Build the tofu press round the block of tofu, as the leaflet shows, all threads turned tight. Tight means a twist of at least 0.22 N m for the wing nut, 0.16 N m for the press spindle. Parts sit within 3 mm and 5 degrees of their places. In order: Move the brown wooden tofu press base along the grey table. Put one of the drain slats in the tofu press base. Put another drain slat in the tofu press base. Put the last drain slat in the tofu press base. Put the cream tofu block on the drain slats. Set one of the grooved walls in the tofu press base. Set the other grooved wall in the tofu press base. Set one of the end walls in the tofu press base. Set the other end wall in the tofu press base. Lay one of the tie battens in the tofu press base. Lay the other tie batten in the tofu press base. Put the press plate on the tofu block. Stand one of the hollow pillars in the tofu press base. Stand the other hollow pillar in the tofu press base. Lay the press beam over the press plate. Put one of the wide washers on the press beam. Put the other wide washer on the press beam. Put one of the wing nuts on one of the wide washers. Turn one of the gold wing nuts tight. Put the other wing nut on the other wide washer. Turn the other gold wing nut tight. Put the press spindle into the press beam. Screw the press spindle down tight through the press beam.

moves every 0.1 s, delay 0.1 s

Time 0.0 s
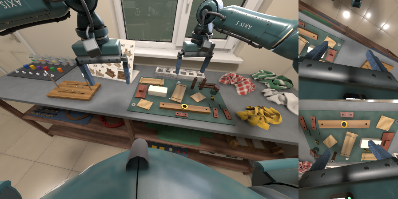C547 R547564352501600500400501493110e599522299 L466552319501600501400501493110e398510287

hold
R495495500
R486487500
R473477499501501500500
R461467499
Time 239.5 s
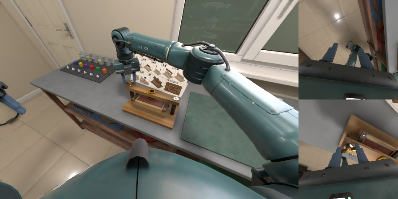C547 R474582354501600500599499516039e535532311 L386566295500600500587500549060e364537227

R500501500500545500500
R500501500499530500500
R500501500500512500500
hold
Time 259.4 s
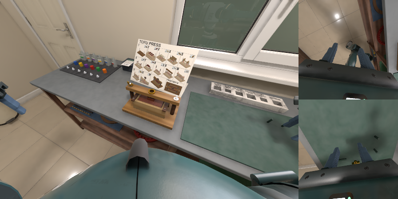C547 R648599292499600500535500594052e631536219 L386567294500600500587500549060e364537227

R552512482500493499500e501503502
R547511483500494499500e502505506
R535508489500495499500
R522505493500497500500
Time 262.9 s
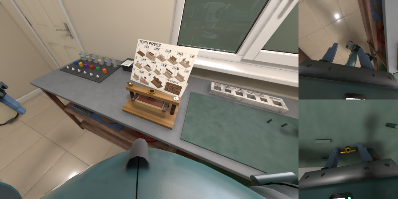C547 R675617284500600500523500597052e632538226 L386567294500600500587500549060e364537227

R500500500500500500460
R500500500500500500460
R500500500500500500490
R500500500500500500490
R500500500500500500490
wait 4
R499489500
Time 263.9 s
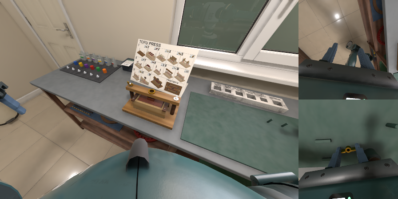C547 R675617284500600500523500597039e632538226 L386567294500600500587500549060e364537227

R496478501500499500500
R486476503500495500500
R474479508500491500500
R459480513500487500500
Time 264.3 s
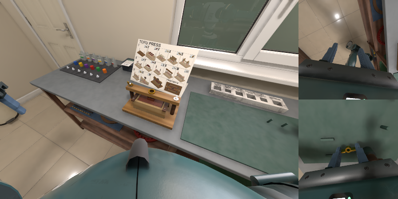C547 R672610285500600500520500598039e632536223 L386567294500600500587500549060e364537227

R448480516500483501500e498500490
R442480518500481501500e499502495
R440480518500481500500e500501501
R439480519500480500500e502501508
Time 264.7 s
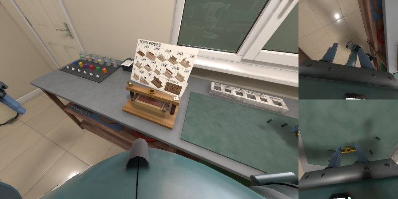C547 R651601291500600500496500600039e631536219 L386566294500600500587500549060e364537227

R439481519500480501500
R439482519500480501500
R440483519499480501500
R439483519500480501500
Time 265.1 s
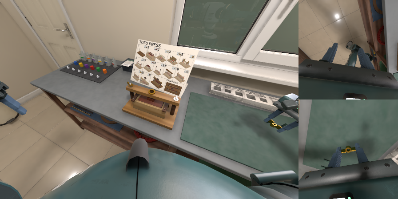C547 R620592301501600501462500593039e633536228 L386567295500600500587500549060e364537227

R439484519500480500500
R439484519500480500500
R438485520500480501500
R438486520500480501500
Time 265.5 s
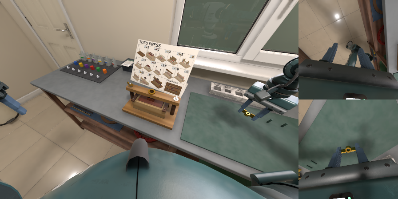C547 R597585308501600500439500579039e633537242 L386567294500600500587500549060e364537227

R439487519500480500500
R438487519500479500500e478497561 Le500501500
R438487519500479500500e471493560
R438487519500480501500
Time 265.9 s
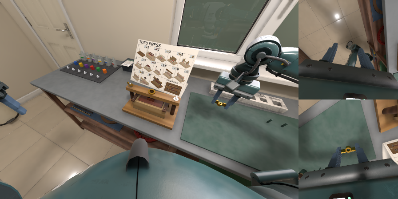C547 R566578318501600500415500553039e623536275 L386567294500600500587500549060e363537227

R439489519500480501500
R442492518500481500500
R448497516501483500500
R462502512501488501500
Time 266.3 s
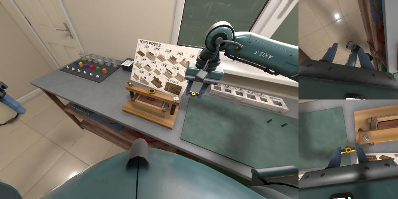C547 R540574326501600500403501526039e605533296 L386566294500600500587500549060e364537227

R477506507500492501500
R490505503
R497502501
hold
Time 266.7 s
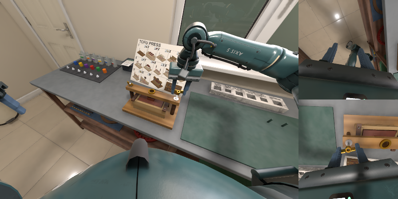C547 R531575328500600500401500516039e600534300 L386566294500600500587500549060e364537227

hold
hold
R501502500
R500505500
R500506500
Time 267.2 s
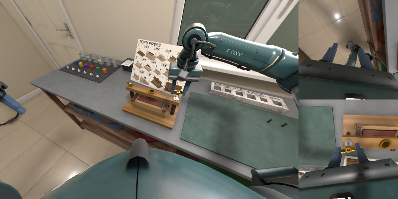C547 R531576329500600500401500516039e600535300 L386566294500600500587500549060e364537227

R500505500499500500500
R500505500
R500505500
R500505500
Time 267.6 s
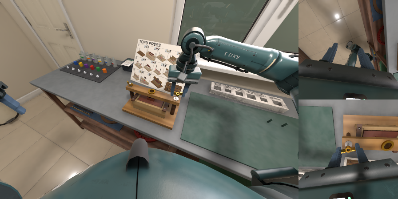C547 R531579328500600499401500516039e600536300 L386566294500600500587500549060e364537227

R500505500
R500507500
R500500500
hold
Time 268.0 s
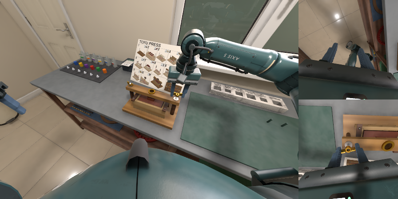C547 R531579329500600500401500516039e600536300 L386566295500600501587500549060e364537227

hold
hold
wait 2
R500500502
R500501503499500500500
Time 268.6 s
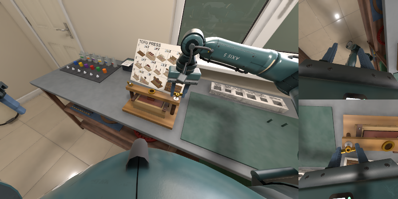C547 R531579328500600499401500516039e600536300 L386566294500600500587500549060e364537227

R498501501
R497501499
R498501498
R500501497
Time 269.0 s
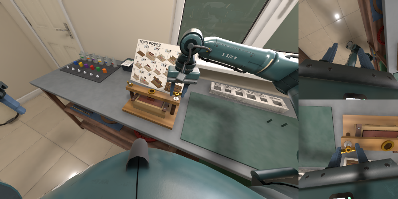C547 R530579329500600499401500516039e599536301 L386566294500600500587500549060e364537227

R502502497
R503502498
R503501501
R502500502500500499500
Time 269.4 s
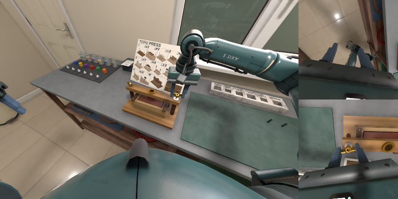C547 R531580328500600499401500516039e600536300 L386566294500600500587500549060e364537227

R501501502
R500502502
hold
hold
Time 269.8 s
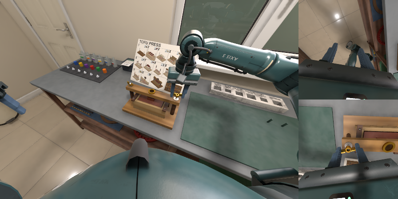C547 R531580328500600498401501516039e599536300 L386566294500600500587500549060e364537227

hold
R500502501
R500504501
R501506501
R501506501
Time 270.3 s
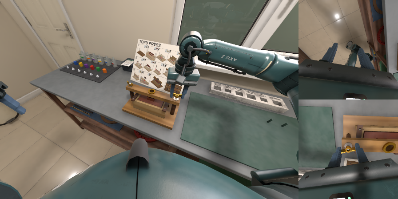C547 R531581328501600498401501516039e599537301 L386566294500600500587500549060e364537227

R501506501
R500500500500500500500
R500500501
hold
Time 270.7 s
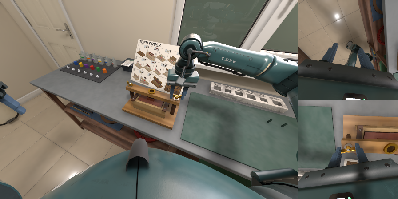C547 R531582328500600498401501516039e600538300 L386566294500600500587500549060e364537227

hold
hold
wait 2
R500500502500514500500
R500501502500533500500
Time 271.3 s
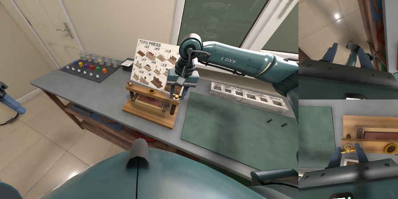C547 R531582328500600498402501518039e600538300 L386566294500600500587500549060e364537227

R501501501500544499500
R501501501500546499500
R501501501500546499500
R501501501500547499500
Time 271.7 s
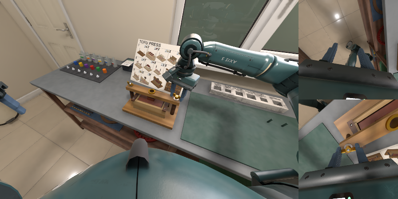C547 R531582328500600499432501574039e600538300 L386566295500600500587500549060e364537227

R501501501500547499500
R501501501499547499500
R501501501499547499500
R501501501499547499500
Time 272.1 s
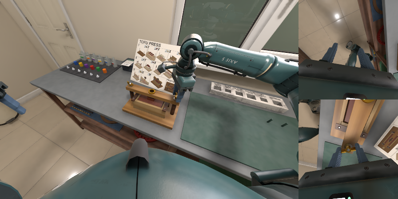C547 R531582328499600499497501600039e600538300 L386566295500600500587500549060e364537227

R500501500499546499500
R500501500499547499500
R500502500499546499500
R500501500499546499500
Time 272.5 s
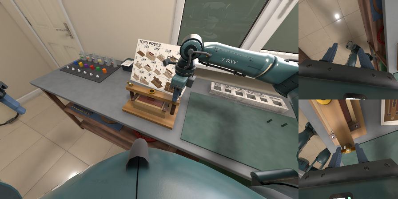C547 R530582328500600500562500578039e600538300 L386566294500600500587500549060e364537227

R500501500499547499500
R500501500500546499500
R500501500500546499500
R500501500500542499500
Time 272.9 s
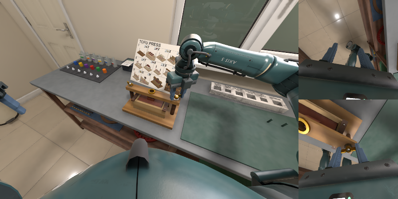C547 R530582328500600500598500519039e600538300 L386566294500600500587500549060e364537227

R500501500500524499500
R500501500500508499500
hold
hold
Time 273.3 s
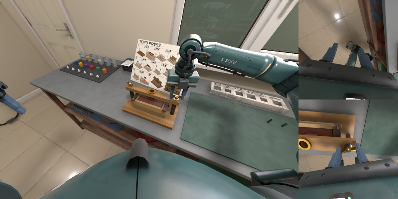C547 R531582328500600500599500488039e600538300 L386566294500600500587500549060e364537227

R500501500500500500510
hold
hold
R500500500500499499500
R500499502
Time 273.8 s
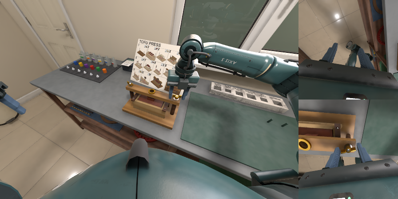C547 R531583328500600500599500488049e600538300 L386566294500600500587500549060e364537227

R502497511499500500500
R500495518
R489497516
R481499510
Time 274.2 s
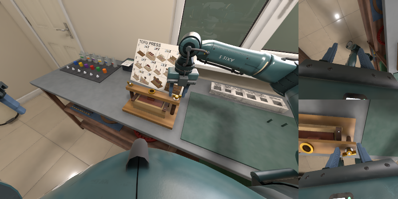C547 R531582333501600499599499488049e598538301 L386566294500600500587500549060e363537227

R490500501
R503500492
R508500484
R505500480
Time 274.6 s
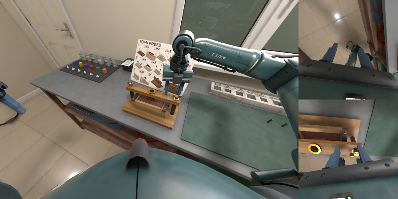C547 R527581333501600499599499488049e595537303 L386566294500600500587500549060e364537227

R499500479
R492500479
R486500485
R483500492
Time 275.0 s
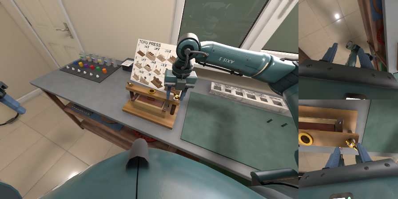C547 R527581325501600499599499488049e597538302 L386566294500600500587500549060e363537227

R482500501
R484500509
R489500517
R495500522
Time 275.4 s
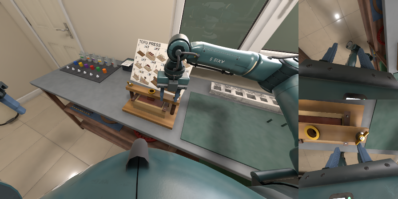C547 R520581325501600499599499488049e591538305 L386566294500600500587500549060e363537227

R502500523
R508500521
R514501515
R517501508
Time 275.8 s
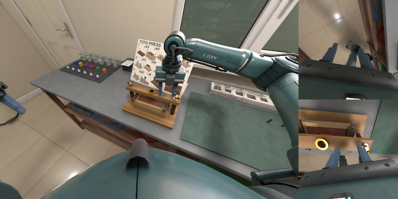C547 R521581335501600499599499488049e590538306 L386566294500600500587500549060e364537227

R518500499
R516500491
R511500483e515498492
R505500478e510497493
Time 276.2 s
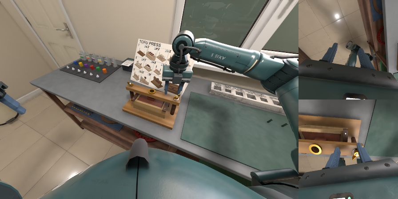C547 R527581334500600499599499488049e595538303 L386566294500600500587500549060e364537227

R498500478e505499497
R493500481e500499500
R494500489
hold
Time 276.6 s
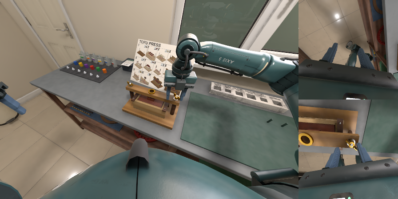C547 R527582325501600499599499488049e598537302 L386567294500600500587500549060e363537227

hold
R499500499
R492500496
R485500494
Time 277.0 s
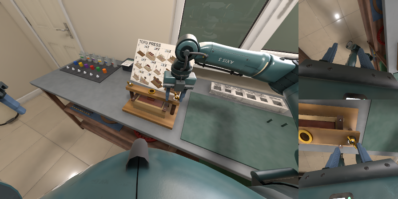C547 R526582324501600499599499488049e597537302 L386566294500600500587500549060e364537227

R483500500
R484500508
R488501516
R494501521
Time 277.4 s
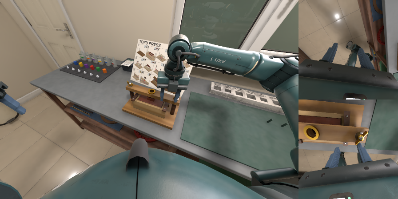C547 R520582324501600499599499488049e592537305 L386566294500600500587500549060e363537227

R502500523
R508500522
R513500517
R517501509
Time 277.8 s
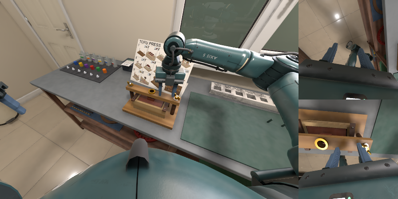C547 R521582334501600499599499488049e590537306 L386567294500600500587500549060e364537227

R518500500
R517500492
R512500484
R506500478
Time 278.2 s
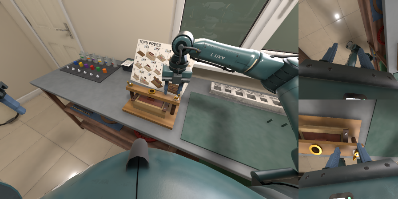C547 R527582334500600499599499488049e595537303 L386567294500600500587500549060e364537227

R498500476
R492500478
R487500484
R483500491
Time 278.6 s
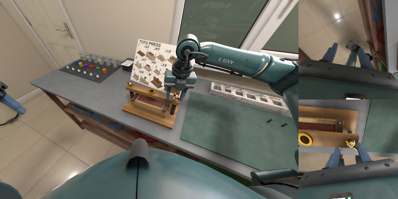C547 R527582325501600499599499488049e598538302 L386566294500600500587500549060e363537227

R482500500
R483500509
R488500517
R494500521
